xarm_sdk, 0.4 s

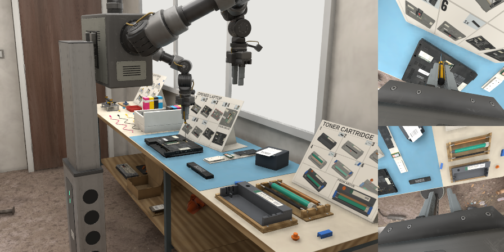R 449 -291 1242, 0 0 -100, -1 -100 0, 30. L 565 367 957, 0 0 -100, 29 -96 0, 14. Base. Camera -498 -1609 1457, 47 85 -24, 88 -48 0
right.set_servo_cartesian([449.4, -290.5, 1241.7, 180.0, -0.1, -0.3])
right.set_gripper_position(231)
left.set_servo_cartesian([564.9, 366.9, 956.5, 179.7, -0.1, 16.6])
left.set_gripper_position(105)
base.move(0.0, 0.0, 0.0)

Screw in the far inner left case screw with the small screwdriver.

right.set_servo_cartesian([449.2, -290.6, 1241.5, 180.0, -0.1, -0.3])
left.set_servo_cartesian([566.0, 364.7, 956.0, 179.8, 0.0, 70.9])
left.set_gripper_position(0)
